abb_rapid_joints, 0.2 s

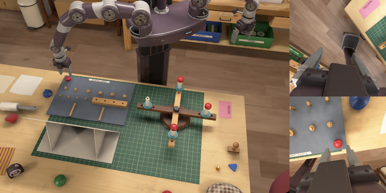R joints 111 78 3 68 0 31 -76, -119 -641 78, 0 1 -100, -57 -82 -1, 52. L joints 35 3 30 121 0 26 -35, 284 343 314, 0 0 -100, 0 -100 0, 94. Torso joints 952. Base. Camera 1168 -665 1311, -57 25 -78, 42 91 -1
T_ROB_R: MoveAbsJ [111.4,78.0,3.1,67.9,-0.4,31.3,-76.3], vmax, fine, tool0;
T_ROB_R: g_MoveTo 52.1;
T_ROB_L: MoveAbsJ [34.8,2.7,30.4,120.9,-0.1,26.1,-34.7], vmax, fine, tool0;
T_ROB_L: g_MoveTo 94.0;
Set_torso [952.1];
Set_base [0.0,0.0,0.0];

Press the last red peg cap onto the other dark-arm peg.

T_ROB_R: MoveAbsJ [111.4,81.0,2.8,65.1,-0.4,31.4,-76.3], vmax, fine, tool0;
Set_base [-0.1,0.0,0.0];
